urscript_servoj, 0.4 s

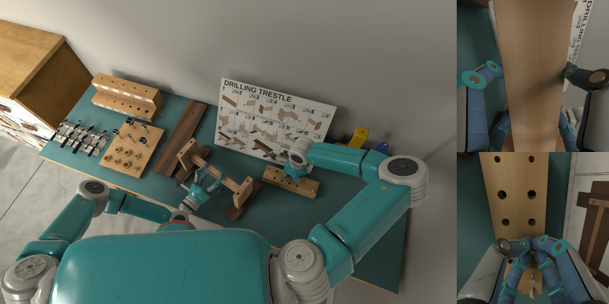R joints 64 73 -93 109 -102 58 -57, 387 -365 49, 0 0 -100, 33 -94 0, 2, tips 0 -8 123, 7 0 123, 0 8 123, -9 0 123. L joints 53 17 -107 96 -53 -70 -18, 396 -68 89, 78 -62 -2, 45 54 71, 78, tips 0 48 123, 44 0 123, 0 -43 122, -49 0 122. Torso joints 568. Base. Camera 28 -166 1025, 44 4 -90, -4 -100 -7
servoj([1.1140, 1.2744, -1.6230, 1.8962, -1.7757, 1.0126, -0.9982]) # right
rq_move(250) # right
set_thumb([0.000, -0.008, 0.123]) # right
set_index([0.007, 0.000, 0.123]) # right
set_middle([0.000, 0.008, 0.123]) # right
set_ring([-0.009, 0.000, 0.123]) # right
servoj([0.9233, 0.2985, -1.8620, 1.6731, -0.9308, -1.2191, -0.3180]) # left
rq_move(97) # left
set_thumb([0.000, 0.048, 0.123]) # left
set_index([0.044, 0.000, 0.123]) # left
set_middle([0.000, -0.043, 0.122]) # left
set_ring([-0.049, 0.000, 0.122]) # left
set_torso([0.568])
set_base([0.000, 0.000, 0.0000])

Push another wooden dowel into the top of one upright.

servoj([1.1169, 1.2801, -1.6211, 1.9039, -1.7738, 1.0163, -0.9968]) # right
rq_move(255) # right
set_thumb([0.000, 0.014, 0.107]) # right
set_index([-0.021, 0.000, 0.100]) # right
set_middle([0.000, -0.022, 0.098]) # right
set_ring([0.022, 0.000, 0.098]) # right
servoj([0.9234, 0.2979, -1.8614, 1.6730, -0.9308, -1.2212, -0.3209]) # left
rq_move(128) # left
set_thumb([0.000, 0.004, 0.107]) # left
set_index([-0.016, -0.004, 0.087]) # left
set_middle([0.008, 0.014, 0.083]) # left
set_ring([0.005, -0.003, 0.096]) # left
set_base([0.000, 0.000, -0.0006])
